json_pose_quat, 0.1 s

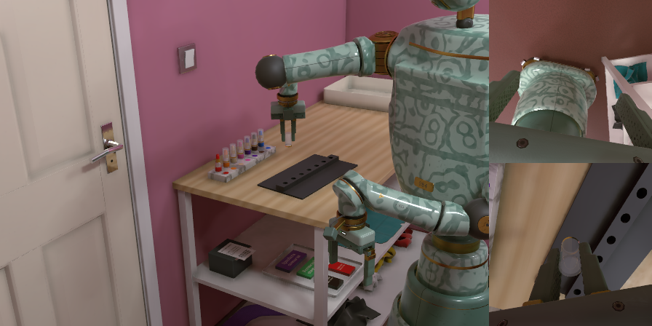R 122 -597 127, -4 -4 -100, -83 56 1, 21. L 385 -5 17, 0 0 -100, 0 -100 0, 110. Base. Camera 1239 897 801, -49 -78 -38, -84 55 -4
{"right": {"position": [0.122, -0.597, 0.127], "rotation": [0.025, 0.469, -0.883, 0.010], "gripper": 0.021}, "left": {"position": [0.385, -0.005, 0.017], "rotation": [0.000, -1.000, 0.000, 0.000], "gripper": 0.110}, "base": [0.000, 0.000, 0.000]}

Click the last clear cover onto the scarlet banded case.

{"right": {"position": [0.171, -0.621, 0.131], "rotation": [0.034, 0.468, -0.883, 0.015], "gripper": 0.000}, "base": [0.000, 0.000, 0.001]}
